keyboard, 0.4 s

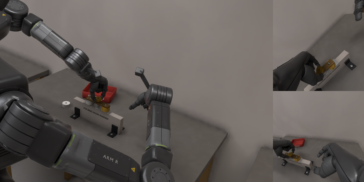R 56 597 1006, -56 74 36, 54 0 84, 20, tips 15 23 124, 15 70 126, 6 44 74, -10 40 66, -21 39 60. L -98 660 1137, -1 100 0, -67 -1 -74, 11, tips 14 -29 124, 15 -65 125, 6 -44 73, -10 -40 65, -21 -39 59. Base. Camera 787, 5 47 88, 100 -10 0

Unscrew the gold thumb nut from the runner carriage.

R> d1 L> r1 q48 x11 thumb 2 -8 -4 index 2 8 -5 middle 0 0 -2 ring 0 0 -2 little 1 0 -3
